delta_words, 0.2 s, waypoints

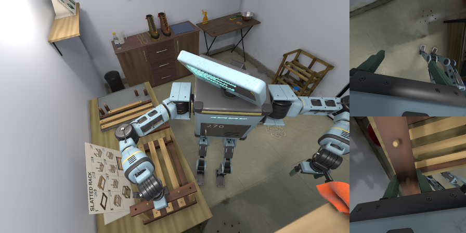R -129 824 182, 9 100 3, -32 0 95, 42. L 618 948 310, 0 100 0, -99 0 14, 110. Base. Camera 1084, -7 77 63, 100 9 0

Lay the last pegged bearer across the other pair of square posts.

R down 3 close 10 L right 0 B500500500
